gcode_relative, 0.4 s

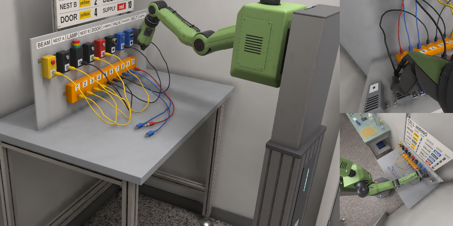R 773 -283 212, 77 -49 -40, -13 49 -86, 7, tips 18 31 106, 19 63 108, 7 44 67, -10 42 59. Base. Camera -435 1220 676, 51 -76 -40, -81 -58 6

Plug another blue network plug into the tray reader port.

G91 G1 X-17.6 Y8.1 Z6.9 A0.2 B0.4 C-0.6 S7.0
M100 (thumb) -0.9 -0.1 1.0
M100 (index) -1.0 -0.1 -1.0
M100 (middle) 0.0 0.0 4.5
M100 (ring) 0.0 -1.4 4.6
